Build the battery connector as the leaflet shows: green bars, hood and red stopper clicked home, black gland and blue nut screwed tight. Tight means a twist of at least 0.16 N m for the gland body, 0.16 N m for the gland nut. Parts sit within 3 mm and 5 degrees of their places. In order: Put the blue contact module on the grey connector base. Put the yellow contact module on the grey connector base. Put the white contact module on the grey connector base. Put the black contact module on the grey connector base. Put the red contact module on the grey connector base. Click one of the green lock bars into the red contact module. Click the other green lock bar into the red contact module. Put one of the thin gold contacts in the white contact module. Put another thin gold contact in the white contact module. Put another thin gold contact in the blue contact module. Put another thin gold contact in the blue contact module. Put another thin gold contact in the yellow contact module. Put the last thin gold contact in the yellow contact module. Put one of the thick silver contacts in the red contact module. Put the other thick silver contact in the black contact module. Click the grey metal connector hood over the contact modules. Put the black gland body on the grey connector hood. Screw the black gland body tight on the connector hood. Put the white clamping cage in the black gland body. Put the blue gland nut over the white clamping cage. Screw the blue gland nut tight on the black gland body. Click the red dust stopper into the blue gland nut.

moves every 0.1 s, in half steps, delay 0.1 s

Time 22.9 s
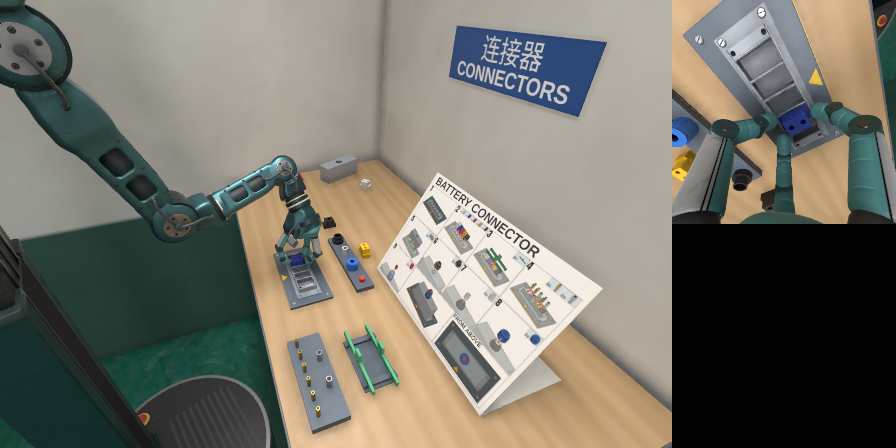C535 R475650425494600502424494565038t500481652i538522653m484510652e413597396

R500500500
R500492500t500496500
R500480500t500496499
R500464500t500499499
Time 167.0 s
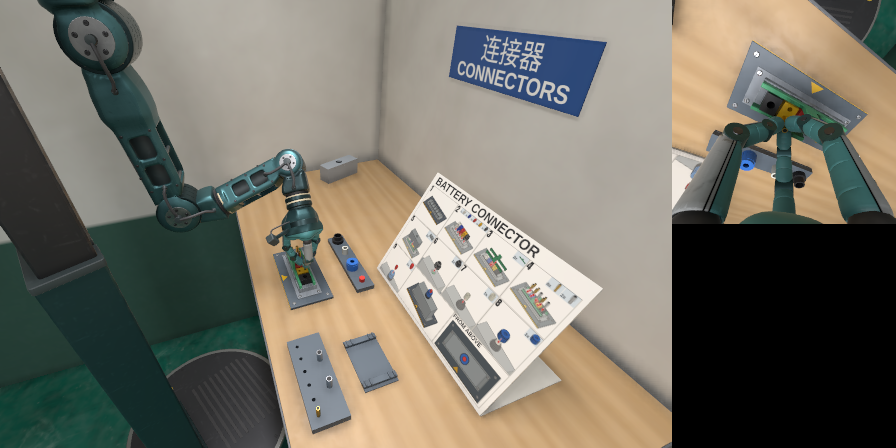C535 R477643412499600501466499594003t500491652i509505652m491505652e411601411

hold
Rt500504498i494497497m506497497
Rt500501500i499500500m501500500
Rt500499500i501500500m499500500
Rt500498500i501501500m499501500
Rt500498499i502501499m498501499
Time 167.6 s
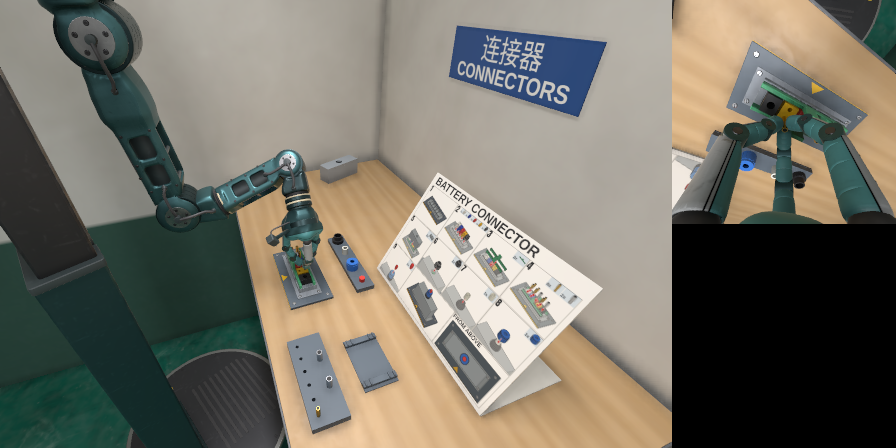C535 R477643412499600501466499594006t500490653i510506653m490506653e410601411

Rt500497499i502501499m498501499
Ri502501500m498501500
Rt500498500m498501500
R500496500
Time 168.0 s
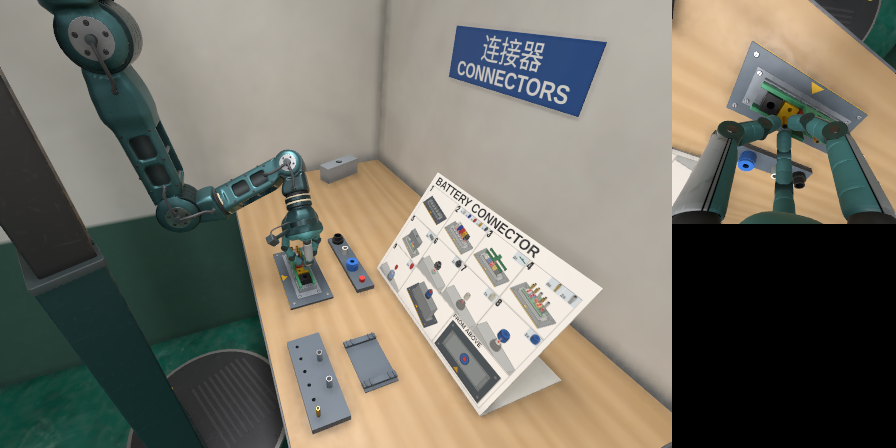C535 R477643412499600501466499594011t500487652i512507652m488507652e410601411

R500490500t500499501
R500480500
R500472500
R501472484500504500500
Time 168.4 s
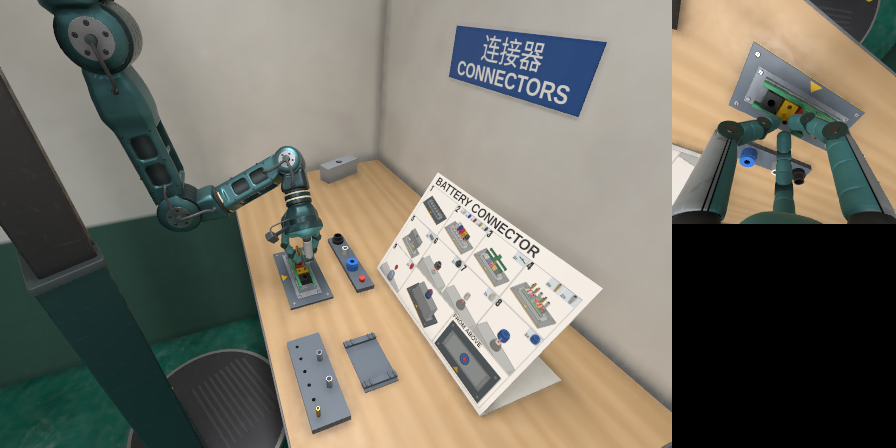C535 R477640412499600501466499594013t500485653i513507652m487507652e411601411

R506480457500512500500
R511490424500520500500
R516496397500526500500
R517500381498530501500
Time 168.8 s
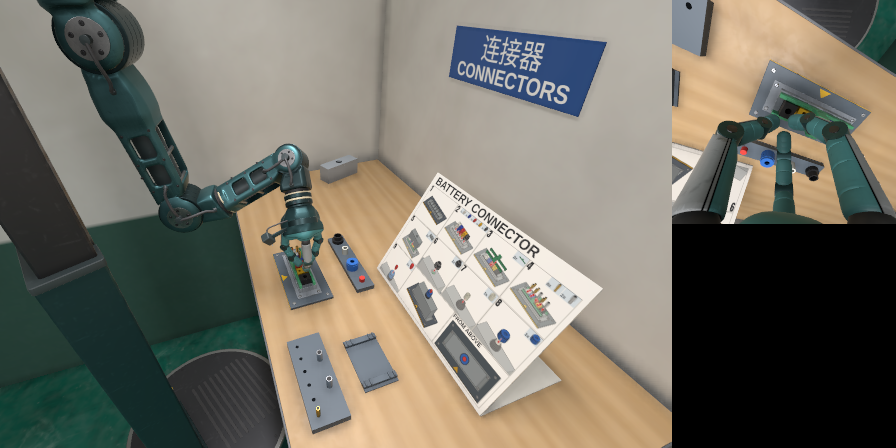C535 R479637401499600501475498597013t500485653i513507652m487507652e413601411

R517500377497530499500
R517502377497530499500
R517504377497532499500
R518506379497532499500
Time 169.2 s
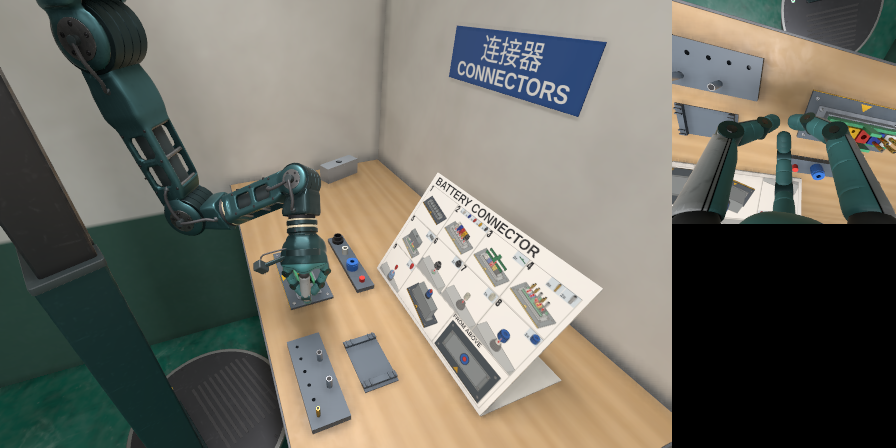C535 R482637376499600501497499600013t500485653i513507652m487507652e419600406

R518508379497532499500
R517510377497530499500
R519512376497530499500
R518514379497532499500
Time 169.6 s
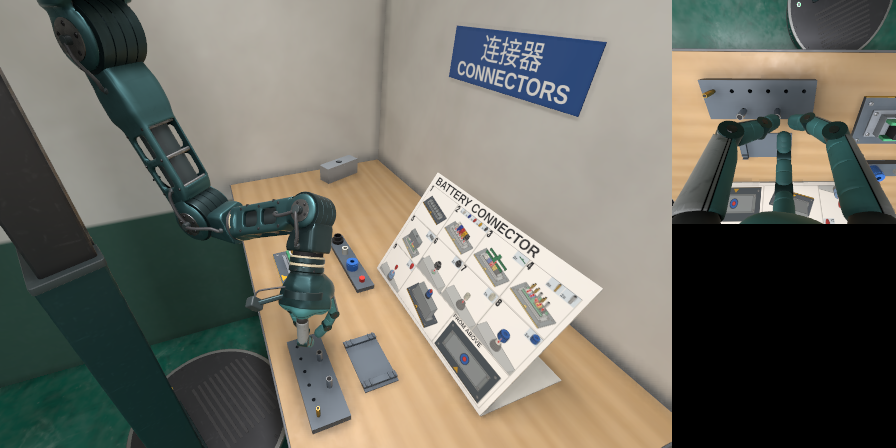C535 R485639350500600501520499598013t500485653i513507652m487507652e430596397

R519518381497532499500
R516520397497526499500
R510518429497518499500
R506514462497510499500
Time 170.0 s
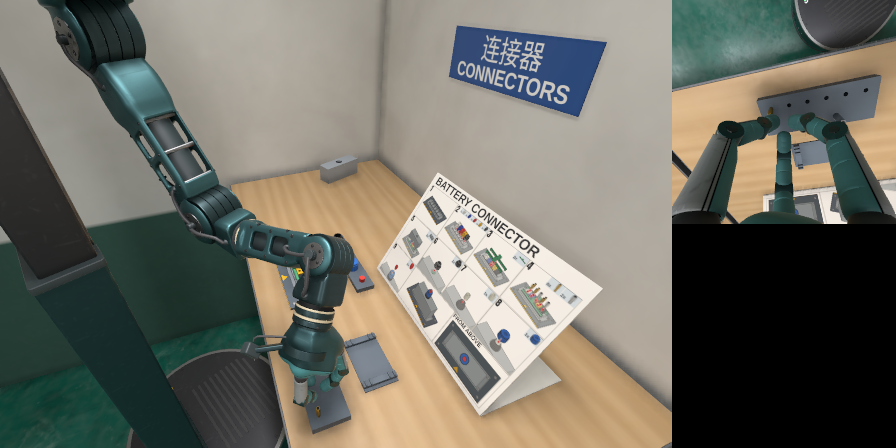C535 R488642327500600501539499592013t500485653i513507652m487507652e441588383

R504510485
R503506496498502501500
hold
hold
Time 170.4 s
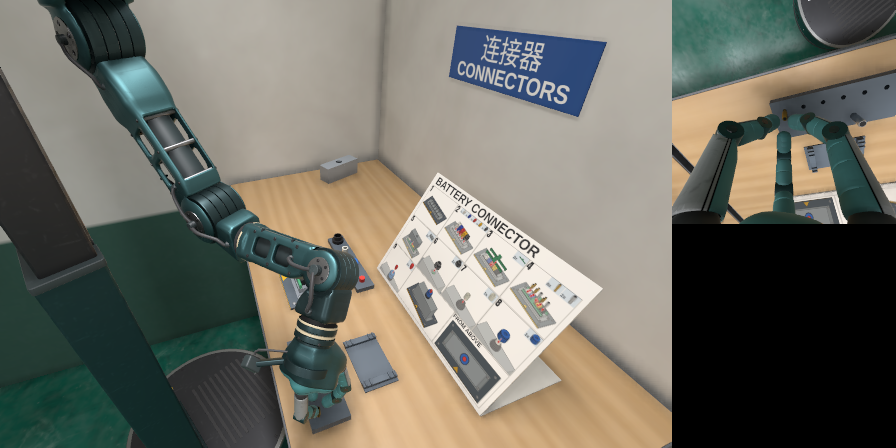C535 R489644324500600500542500591013t500485653i513507652m487507652e443585379

hold
hold
hold
R496506502
R496510502
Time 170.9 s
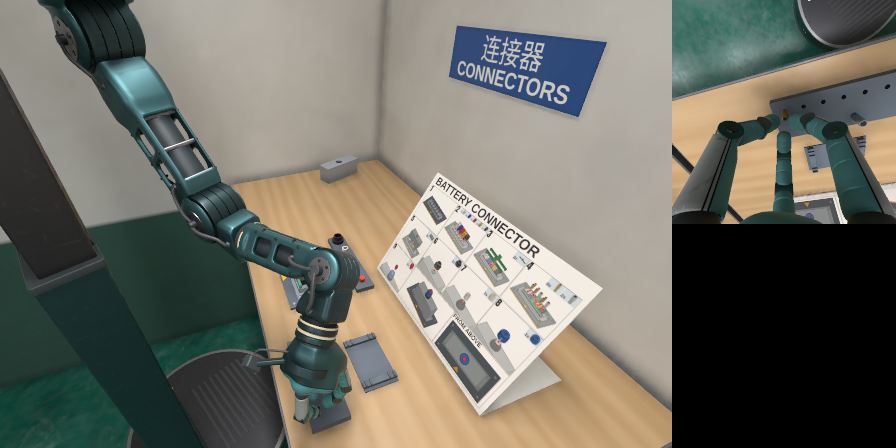C535 R489644324500600500542500591013t500485653i513507652m487507652e443585379

R496512502
R500512500
R500518500
R500522500
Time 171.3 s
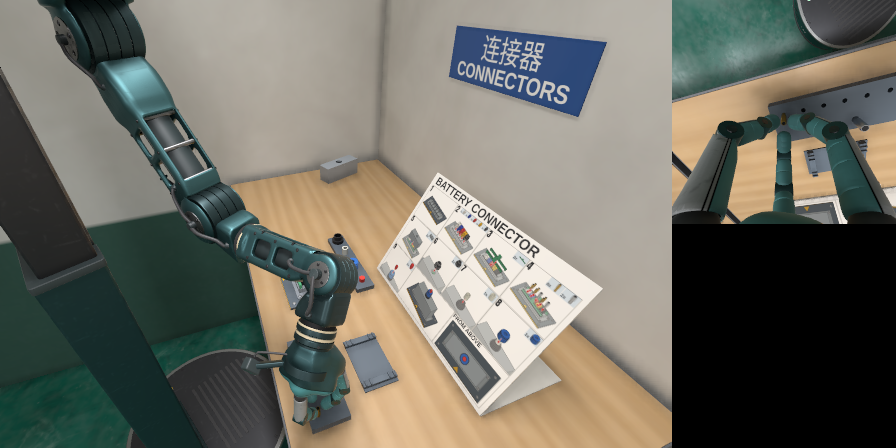C535 R489647324500600500542500591013t500485653i513507652m487507652e443585379

R500520500
R500512500
hold
hold
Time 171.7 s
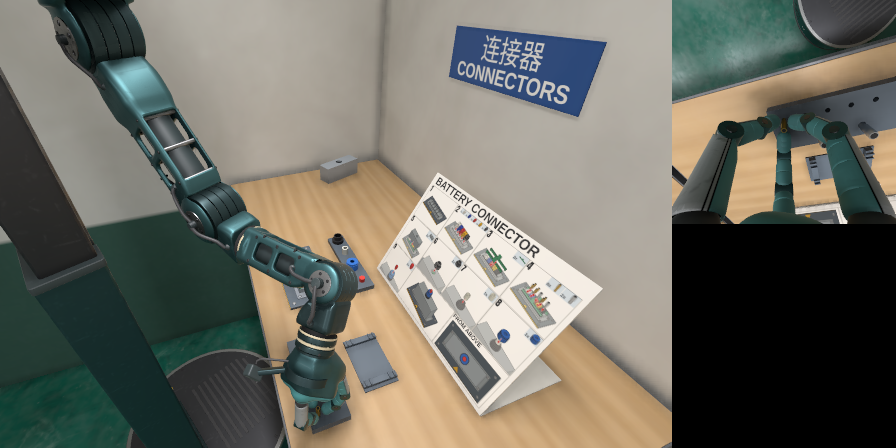C535 R489651324500600500542500591013t500485653i513507652m487507652e443585379

hold
Rt500506500i496498500m504498500
hold
Rt500506500i495497500m504498500
Rt500504500i495497500m504498500
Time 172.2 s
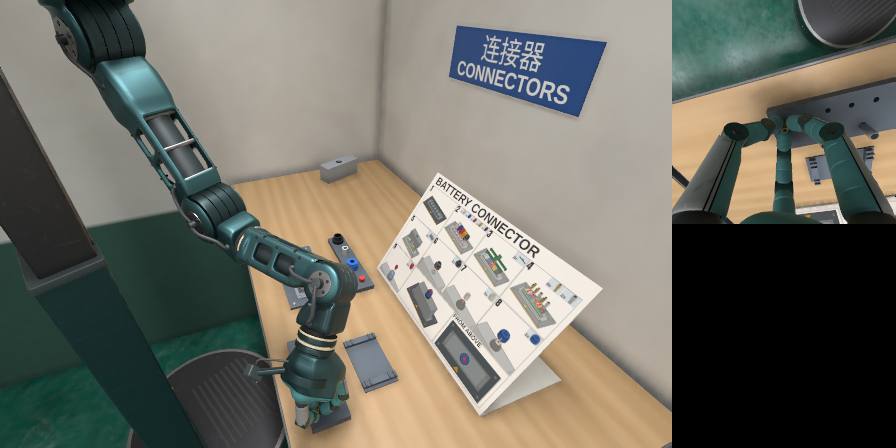C535 R489651324500600500542500591006t500490653i510506653m489506653e443585379

Rt500503498i496498498m504498498
Rt500506496i492495494m508495495
Rt500509494i489493491m511493492
Ri489494493
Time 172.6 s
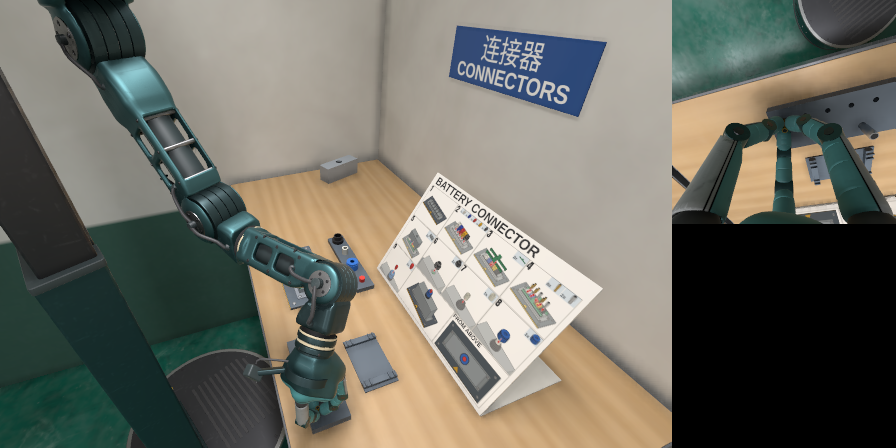C535 R489651324500600500542500591004t500491652i509505653m491505652e443585379

R500496500m510494494
R500486500t500508496
R501474502
R501466502
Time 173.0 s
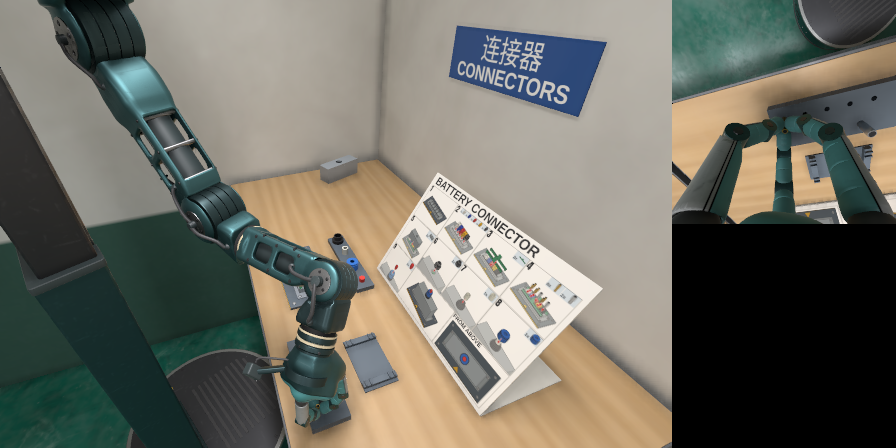C535 R489649324500600500542500591003t500492652i509505652m491505652e443585379

R497460512500494500500
R493458532500484500500
R488462563500472500500
R483468594500460500500
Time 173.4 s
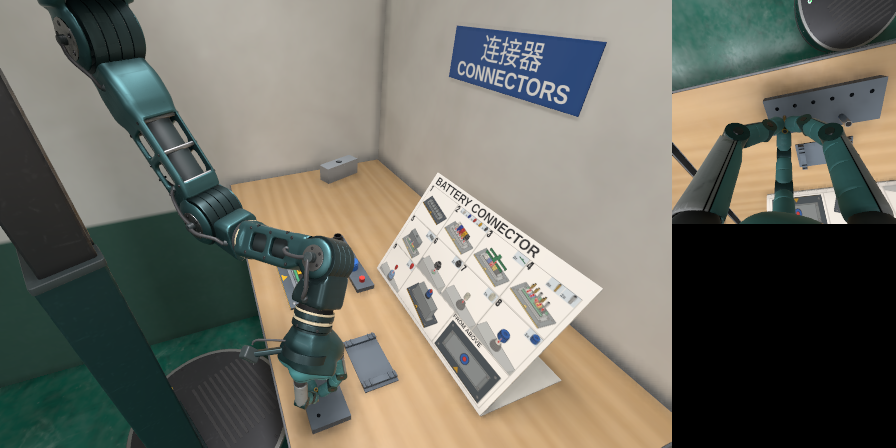C535 R488641328500600499535500594003t500492652i509505652m491505652e441587382

R477476615501452502500
R476482622501448502500
R477486624502446499500
R478490621502446499500
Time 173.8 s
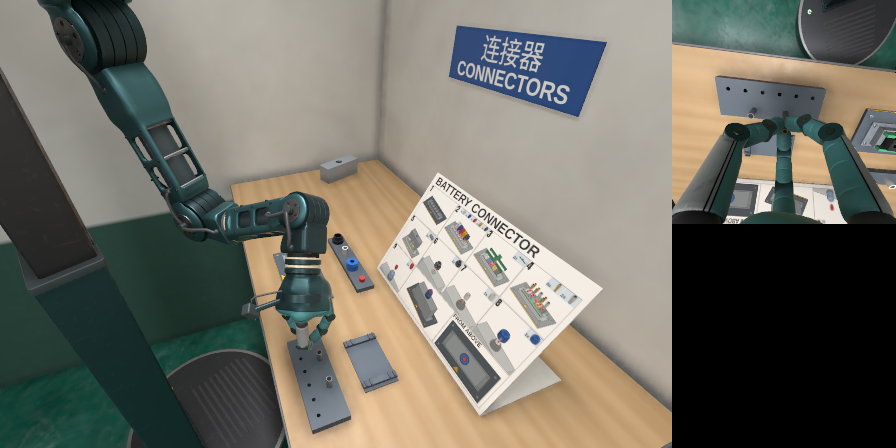C535 R484636352500600499502501600003t500492652i509505652m491505652e429596396

R478492621503448501500
R478494621501448502500
R477496624502446499500
R477498624502446499500
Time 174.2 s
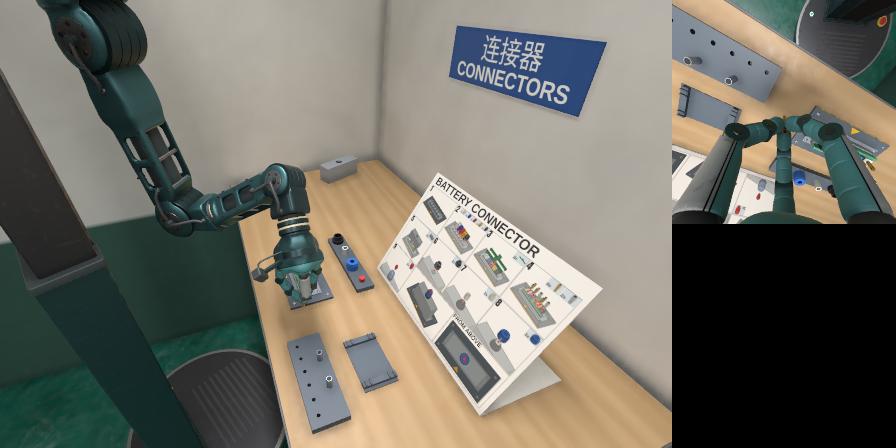C535 R479634377500600499464501593003t500492652i509505652m491505652e414601406

R479500623503448501500
R479502623503448501500
R482504606503454501500
R487506575502468499500
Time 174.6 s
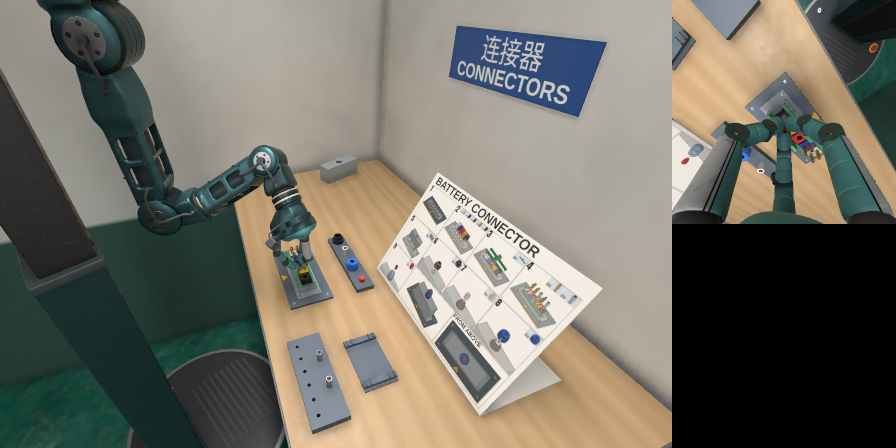C535 R474634403500600499432501573003t500492652i509505652m491505652e403602409

R495506545502482499500
R498506523503490501500
R500506509
hold
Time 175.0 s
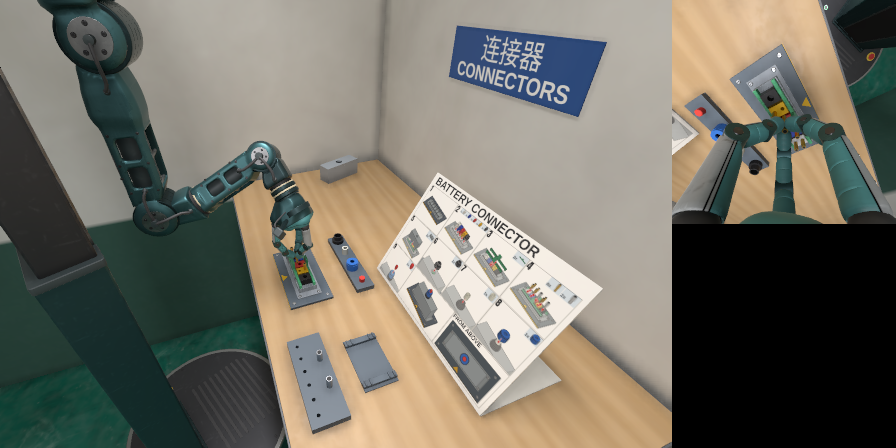C535 R473635411500600500423500564003t500492652i509505652m491505652e400602408

hold
hold
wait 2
R505510497503500501500
R507522497504500503500
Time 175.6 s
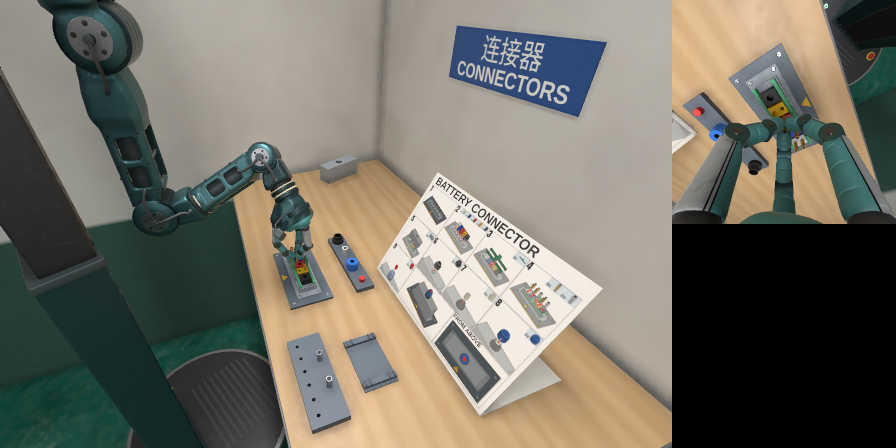C535 R473635411500600500423500564003t500492652i509505652m491505652e400602408

R505524497
R502518499
R499514498
R499514498
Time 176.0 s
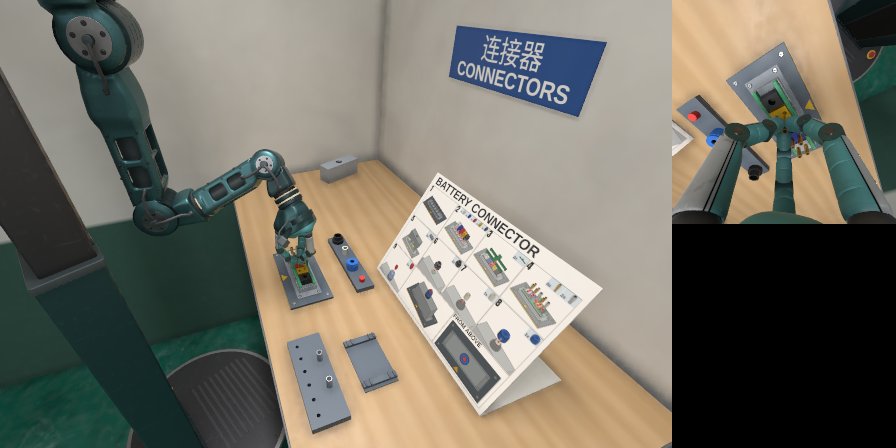C535 R474639411499600502423498564003t500492652i509505652m491505652e400602408

R500514500
R500514500
R500516500
R500516500
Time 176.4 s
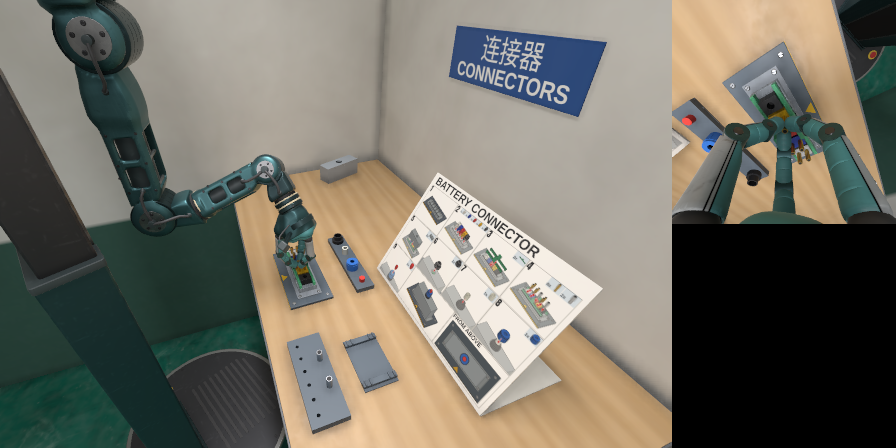C535 R474642411499600502423498564003t500492652i509505652m491505652e399602408

R500512500
R500508500
R500504500
R500502500
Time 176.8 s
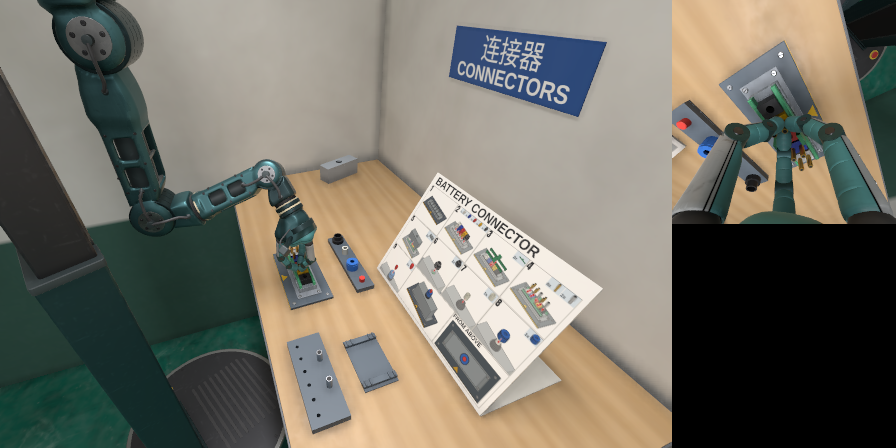C535 R474645411499600502423498564003t500492652i509505652m491505652e398601408

hold
hold
Rt500505497i492496495m508496495
Rt500502499i497499498m503498498
Rt500499500i501500500m499500500
